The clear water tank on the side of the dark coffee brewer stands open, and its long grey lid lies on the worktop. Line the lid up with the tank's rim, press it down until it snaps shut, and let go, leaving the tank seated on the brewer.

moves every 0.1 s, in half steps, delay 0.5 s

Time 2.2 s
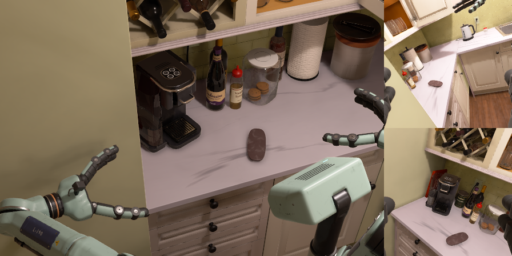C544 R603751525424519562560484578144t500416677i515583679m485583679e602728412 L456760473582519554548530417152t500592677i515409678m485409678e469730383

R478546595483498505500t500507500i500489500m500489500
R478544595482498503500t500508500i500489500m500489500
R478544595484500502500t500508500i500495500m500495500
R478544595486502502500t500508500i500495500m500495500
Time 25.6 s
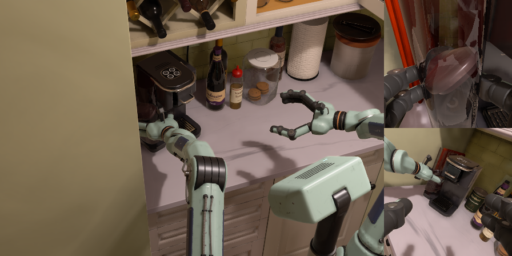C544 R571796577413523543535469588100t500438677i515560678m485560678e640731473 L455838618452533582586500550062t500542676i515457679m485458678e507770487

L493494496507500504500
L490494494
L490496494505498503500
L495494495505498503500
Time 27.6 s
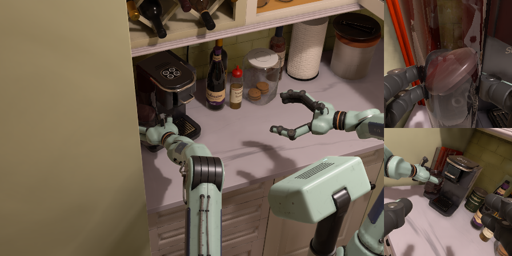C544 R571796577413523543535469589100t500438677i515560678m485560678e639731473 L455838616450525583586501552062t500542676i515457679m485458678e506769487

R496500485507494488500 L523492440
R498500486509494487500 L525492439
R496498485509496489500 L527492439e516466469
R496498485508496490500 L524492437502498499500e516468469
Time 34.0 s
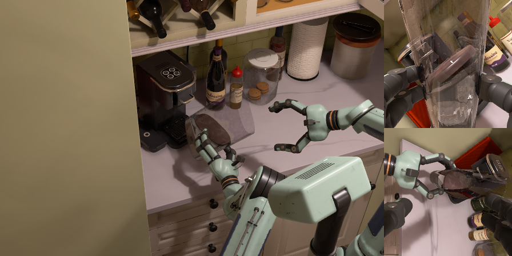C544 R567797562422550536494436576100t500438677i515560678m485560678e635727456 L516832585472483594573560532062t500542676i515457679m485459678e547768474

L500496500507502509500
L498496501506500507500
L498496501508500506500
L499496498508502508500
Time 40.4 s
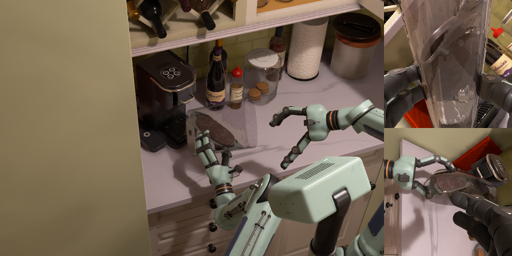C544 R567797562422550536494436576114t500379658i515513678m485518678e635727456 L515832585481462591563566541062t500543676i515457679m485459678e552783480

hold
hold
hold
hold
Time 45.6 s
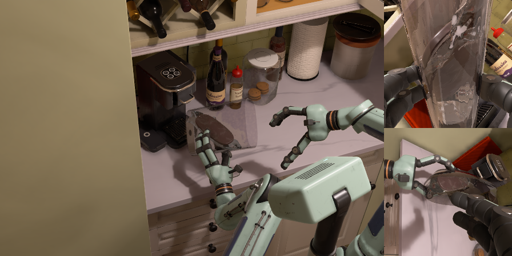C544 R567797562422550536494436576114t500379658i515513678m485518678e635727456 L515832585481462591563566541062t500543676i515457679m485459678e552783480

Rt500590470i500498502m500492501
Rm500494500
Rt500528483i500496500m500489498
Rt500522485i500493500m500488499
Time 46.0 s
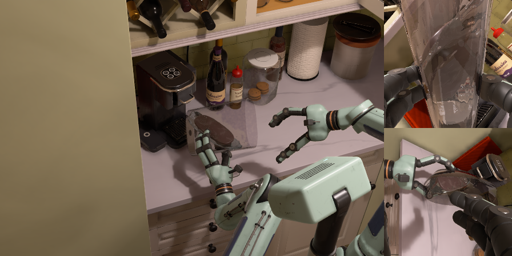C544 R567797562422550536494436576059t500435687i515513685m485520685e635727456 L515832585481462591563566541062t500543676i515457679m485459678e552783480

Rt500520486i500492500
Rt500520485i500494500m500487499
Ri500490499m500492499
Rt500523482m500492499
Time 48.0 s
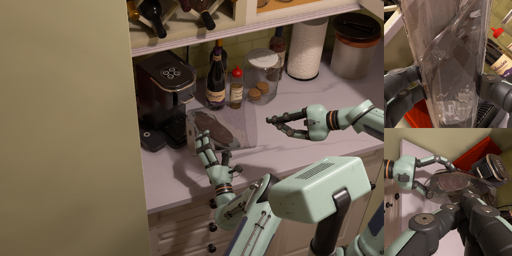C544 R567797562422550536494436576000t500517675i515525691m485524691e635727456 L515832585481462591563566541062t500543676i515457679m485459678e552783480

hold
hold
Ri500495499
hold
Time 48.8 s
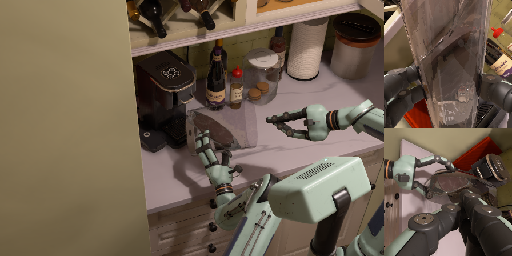C544 R567797562422550536494436576000t500519674i515526692m485526691e635727456 L515832585481462591563566541062t500543676i515457679m485459678e552783480

Ri500495500
Ri500496500
Ri500495499
Ri500493499
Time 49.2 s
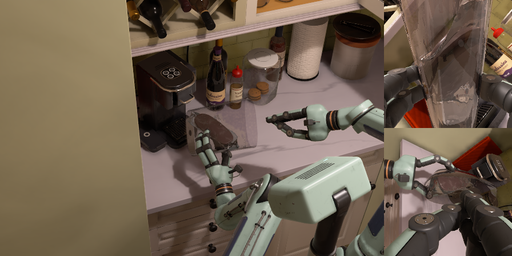C544 R567797562422550536494436576000t500520674i515528692m485526692e635727456 L515832585481462591563566541062t500543676i515457679m485459678e552783480

Ri500496500
Ri500496500
Rt500523480i500497500
Rt500524479
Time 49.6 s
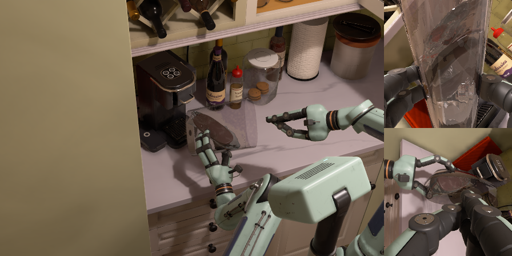C544 R567797562422550536494436576000t500520674i515528692m485526692e635727456 L515832585481462591563566541062t500543676i515457679m485459678e552783480

Rt500523480i500493499
Rt500524479
Rt500523480i500495499
Rt500524479i500499500
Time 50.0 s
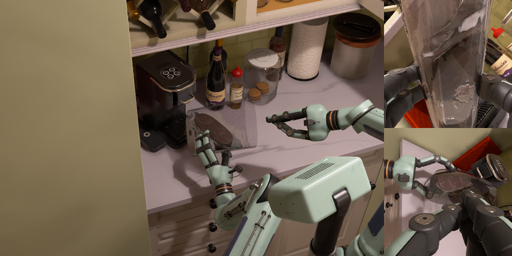C544 R567797562422550536494436576000t500521673i515528692m485527692e635727456 L515832585481462591563566541062t500543676i515457679m485459678e552783480

Rt500523480i500497500
Rt500523479i500496500
Rt500523480i500496500
Rt500523479i500495500
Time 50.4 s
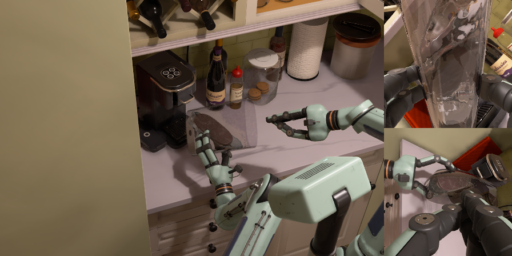C544 R567797562422550536494436576000t500521673i515527691m485527692e635727456 L515832585481462591563566541062t500543676i515457679m485459678e552783480

Rt500523480i500493499
Rt500523479
Rt500523480
Rt500523479i500492499
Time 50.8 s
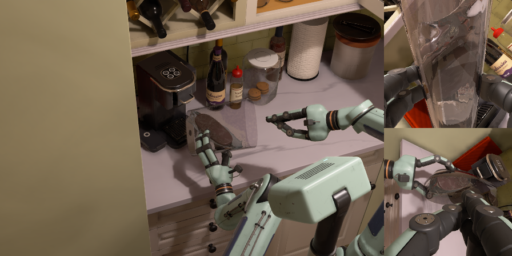C544 R567797562422550536494436576000t500521673i515529692m485527692e635727456 L515832585481462591563566541062t500543676i515457679m485459678e552783480

Rt500522480i500491499
Rt500523479
Rt500522480
Rt500523479i500492499
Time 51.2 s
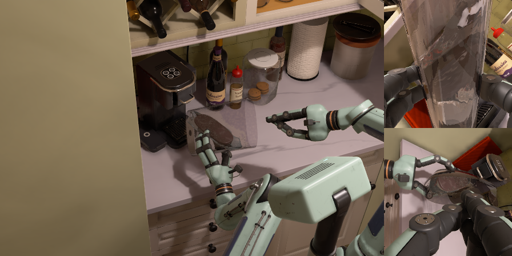C544 R567797562422550536494436576000t500521673i515528691m485527692e635727456 L515832585481462591563566541062t500543676i515457679m485459678e552783480

Rt500522480
Rt500523479
Rt500522480
Rt500523479
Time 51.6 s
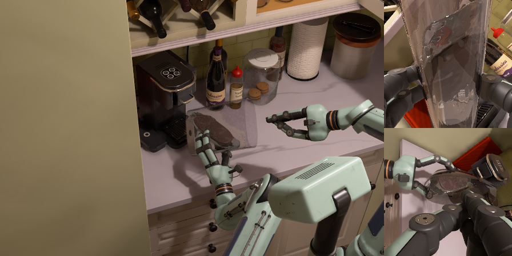C544 R567797562422550536494436576000t500521673i515527691m485527692e635727456 L515832585481462591563566541062t500543676i515457679m485459678e552783480

Rt500523480
Rt500523479
Rt500522480
Rt500523479
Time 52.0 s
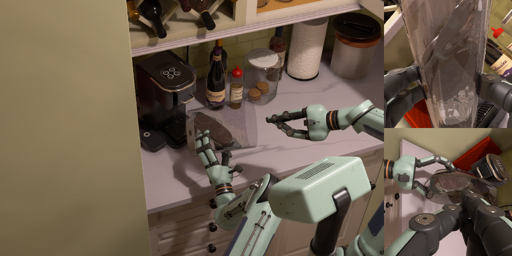C544 R567797562422550536494436576000t500521673i515527691m485527692e635727456 L515832585481462591563566541062t500543676i515457679m485459678e552783480

Rt500523480
Rt500523479
Rt500522480
Rt500523479
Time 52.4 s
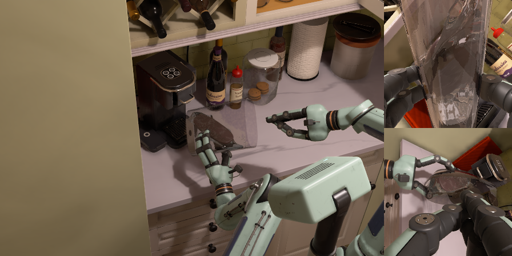C544 R567797562422550536494436576000t500521673i515527691m485527692e635727456 L515832585481462591563566541062t500543676i515457679m485459678e552783480

Rt500523480
Rt500523479
Rt500522480
Rt500523479
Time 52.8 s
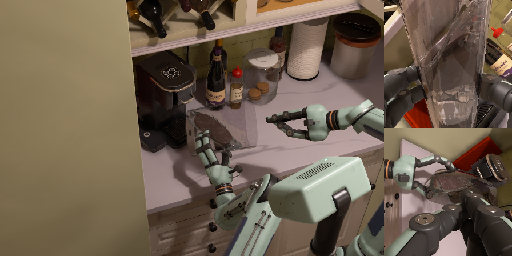C544 R567797562422550536494436576000t500521673i515527691m485527692e635727456 L515832585481462591563566541062t500543676i515457679m485459678e552783480

Rt500523480
Rt500523479
Rt500522480
Rt500523479
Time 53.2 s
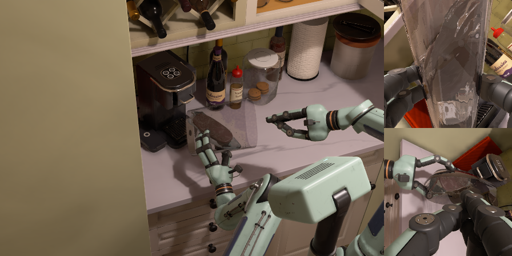C544 R567797562422550536494436576000t500521673i515527691m485527692e635727456 L515832585481462591563566541062t500543676i515457679m485459678e552783480

Rt500523480
Rt500523479
Rt500522480
Rt500523479
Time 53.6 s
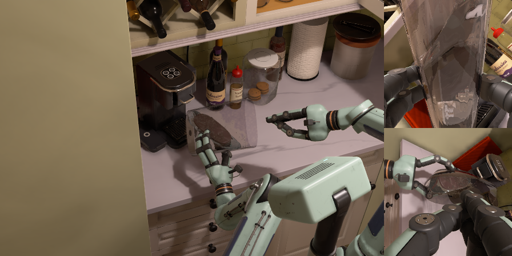C544 R567797562422550536494436576000t500521673i515527691m485527692e635727456 L515832585481462591563566541062t500543676i515457679m485459678e552783480

Rt500523480
Rt500523479
Rt500522480
Rt500523479
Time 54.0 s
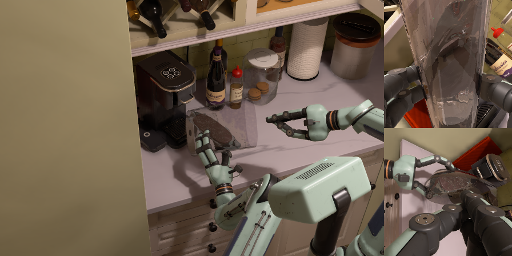C544 R567797562422550536494436576000t500521673i515527691m485527692e635727456 L515832585481462591563566541062t500543676i515457679m485459678e552783480

Rt500523480
Rt500523479
Rt500522480
Rt500523479
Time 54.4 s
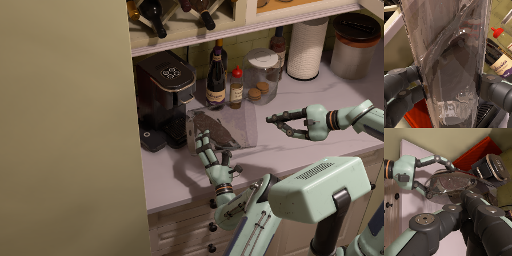C544 R567797562422550536494436576000t500521673i515527691m485527692e635727456 L515832585481462591563566541062t500543676i515457679m485459678e552783480

Rt500523480
Rt500523479
Rt500522480
Rt500523479
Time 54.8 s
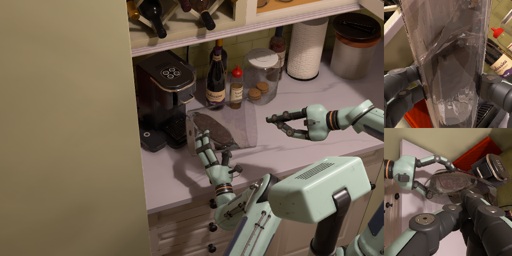C544 R567797562422550536494436576000t500521673i515527691m485527692e635727456 L515832585481462591563566541062t500543676i515457679m485459678e552783480

Rt500523480
Rt500523479
Rt500522480
Rt500523479
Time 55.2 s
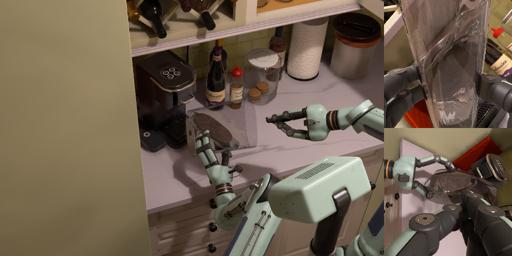C544 R567797562422550536494436576000t500521673i515527691m485527692e635727456 L515832585481462591563566541062t500543676i515457679m485459678e552783480

Rt500522480
Rt500523479
Rt500522480
Rt500523479
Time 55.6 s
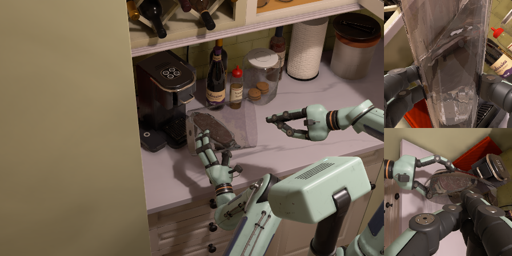C544 R567797562422550536494436576000t500522673i515527691m485527692e635727456 L515832585481462591563566541062t500543676i515457679m485459678e552783480

Rt500522480
Rt500523479
Rt500522480
Rt500523479
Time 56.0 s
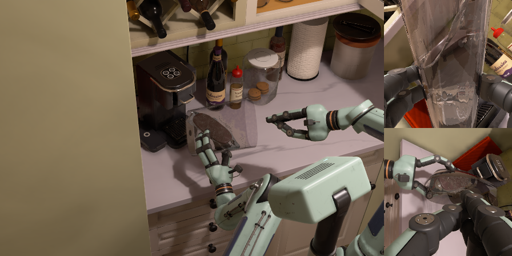C544 R567797562422550536494436576000t500522673i515527691m485527692e635727456 L515832585481462591563566541062t500543676i515457679m485459678e552783480

Rt500522480
Rt500523479
Rt500522480
Rt500523479
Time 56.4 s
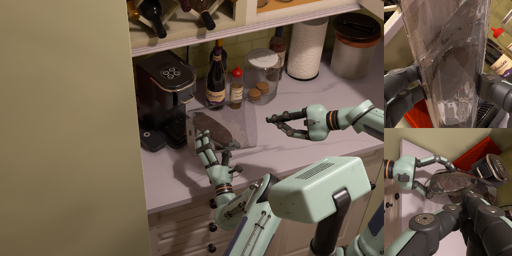C544 R567797562422550536494436576000t500522673i515527691m485527692e635727456 L515832585481462591563566541062t500543676i515457679m485459678e552783480

Rt500522480
Rt500523479
Rt500522480
Rt500523479
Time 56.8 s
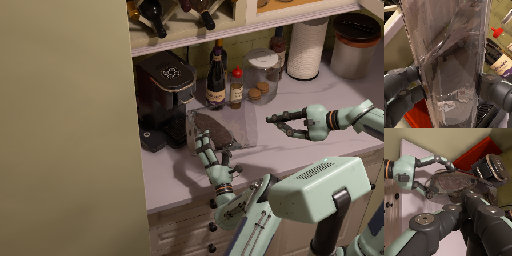C544 R567797562422550536494436576000t500522673i515527691m485527692e635727456 L515832585481462591563566541062t500543676i515457679m485459678e552783480

Rt500522480
Rt500523479
Rt500522480
Rt500523479
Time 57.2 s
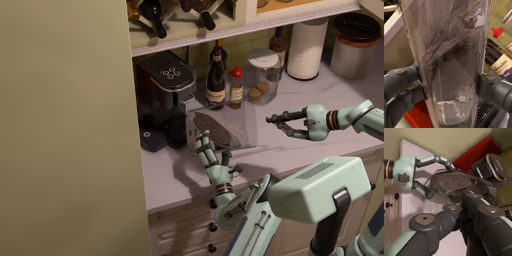C544 R567797562422550536494436576000t500522673i515527691m485527692e635727456 L515832585481462591563566541062t500543676i515457679m485459678e552783480

Rt500522480
Rt500523479
Rt500506492i500513501m500513500
Rt500484501i500512501m500512500
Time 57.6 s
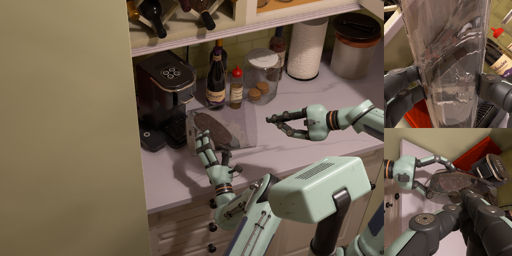C544 R567797562422550536494436576000t500522673i515527691m485527692e635727456 L515832585481462591563566541062t500543676i515457679m485459678e552783480

Ri500505500m500512500
Rt500485502i500501500m500511500
Rt500479506i500495499m500511500
Rt500476507i500495500m500511500
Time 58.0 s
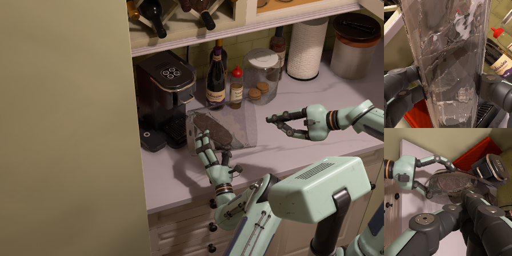C544 R567797562422550536494436576000t500522673i515528691m485528692e635727456 L515832585481462591563566541062t500543676i515458679m485459678e552783480

Rt500475507i500495500m500510500
Rt500475505i500494500m500509499
Rt500476503i500499500m500505500
Rt500479501i500502500m500498500
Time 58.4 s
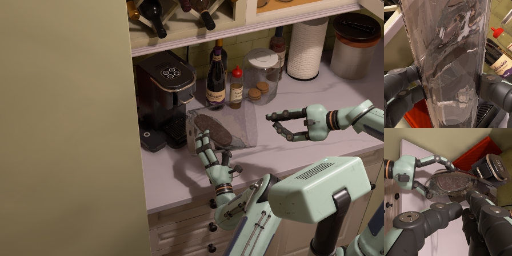C544 R567797562422550536494436576008t500505673i515536692m485535692e635727456 L515832585481462591563566541062t500543676i515457679m485459678e552783480

Rt500480500m500493500
Rt500479498i500501500m500495500
Rt500479497i500499499m500496500
Rt500478496m500496499
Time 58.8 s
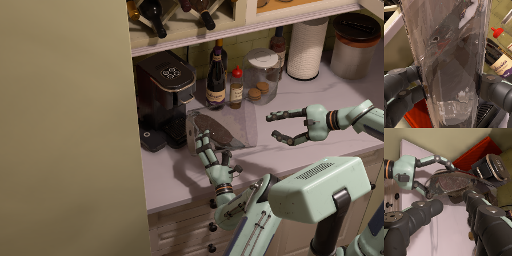C544 R567797562422550536494436576041t500474682i515529692m485546691e635727456 L515832585481462591563566541062t500543676i515457679m485459678e552783480

Rt500478495i500497499
Ri500493498m500495499
Ri500492498m500493499
Ri500492498m500492499
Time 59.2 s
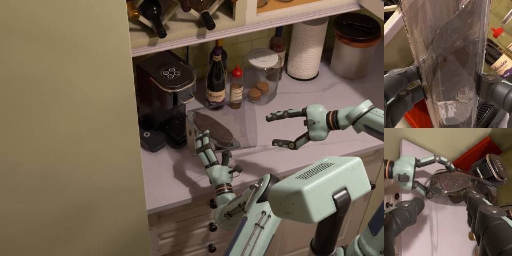C544 R567797562422550536494436576067t500447682i515531692m485542691e635727456 L515832585481462591563566541062t500543676i515457679m485459678e552783480

Ri500492497m500493498
Ri500492497m500494498
Ri500493497m500494498
Ri500493497m500493498
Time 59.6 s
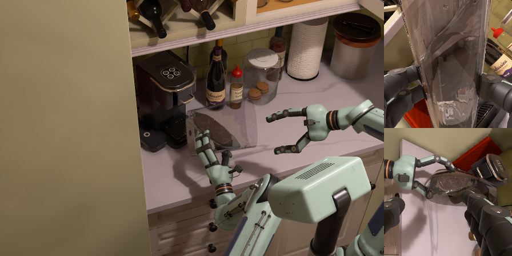C544 R567797562422550536494436576085t500423677i515525690m485536690e635727456 L515832585481462591563566541062t500543676i515457679m485459678e552783480

Ri500493497m500493497
Ri500493496m500494497
Ri500494496m500494497
Ri500495496m500494497
